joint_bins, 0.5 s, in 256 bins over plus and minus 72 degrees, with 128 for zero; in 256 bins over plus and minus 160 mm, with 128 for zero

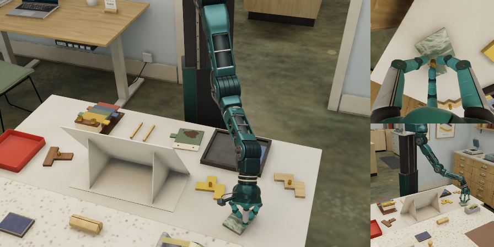R joints -10 33 50 -17 -45 -154, 610 75 874, 0 0 -100, -99 14 0, 24, tips 0 -21 152, 17 10 153, -18 10 153. Torso joints 809. Base. Camera 1506 -102 1995, -78 -1 -62, 2 100 -4

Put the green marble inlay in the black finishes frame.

128 129 125 127 130 129 10 128 134 128 124 125 128 134 125 128 128 128 128 128
